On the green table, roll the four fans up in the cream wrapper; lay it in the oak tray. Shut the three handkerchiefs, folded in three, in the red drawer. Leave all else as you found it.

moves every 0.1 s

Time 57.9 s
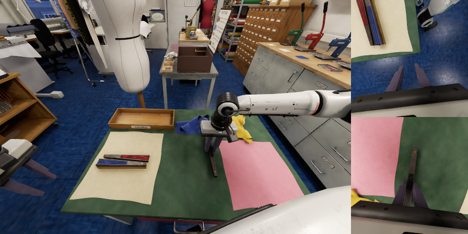C543 R542626324500600500400500504023e612544300 L392615281500600500496500400039e369538209 E483543

R488484499500510500500
R485491499500511500500
R483494498500512500500
R480495498500513500500
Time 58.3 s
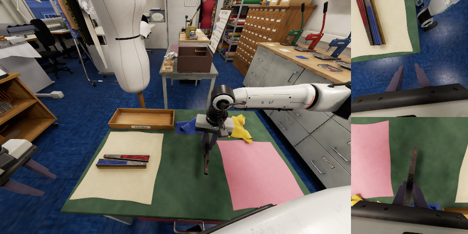C543 R536621323500600500402500521023e608542304 L392615281500600500496500400039e369538209 E483543

R478496498500514500500e482497513
R476497498500515500500e479497513
R474497498500516501500e477498513
R472497498500517501500e475499513
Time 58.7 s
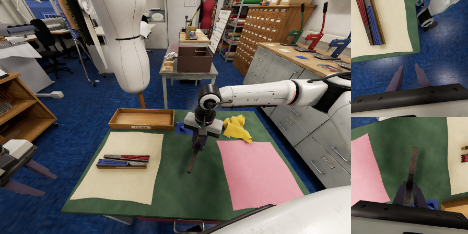C543 R527621322501600500408501540023e598542310 L392615281500600500496500400039e369538210 E483543

R470496498500518501500e475499512
R469497497500518500500
R468498497500518500500
R467498496501518501500
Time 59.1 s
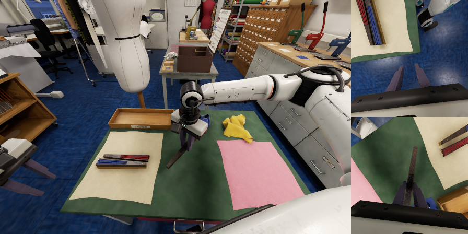C543 R512618321501600500425501566023e586541315 L393614281500600500496500400039e369538209 E483543

R467498496501517501500
R466498497500517501500
R465499497500518500500
R465499497500517500500
